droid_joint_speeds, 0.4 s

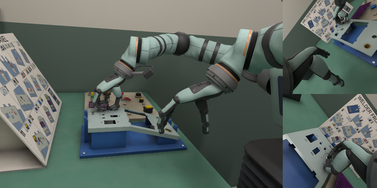R joints 110 60 -82 92 94 -68 65, 670 -128 59, -1 1 -100, 96 28 -1, 4, tips 14 27 90, 15 50 92, 5 36 58. L joints 127 59 -87 127 98 -95 125, 503 57 97, 4 0 -100, -100 7 -4, 81, tips 13 10 103, 17 -88 105, 3 -88 105. Torso joints 101. Base. Camera 661 447 294, -15 -94 -29, -99 13 7

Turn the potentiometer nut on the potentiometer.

[0.48, -0.51, -0.56, -0.27, 0.45, -1.28, 2.60, 1.00, 0.001, 0.003, 0.000, 0.000, 0.000, 0.000, 0.000, 0.001, -0.003, 0.01, 0.00, 0.00, 0.00, 0.01, 0.00, 0.00, 0.00, 0.000, 0.000, 0.000, 0.000, 0.000, 0.000, 0.000, 0.000, 0.000, -0.002, 0.000, 0.000, 0.000]
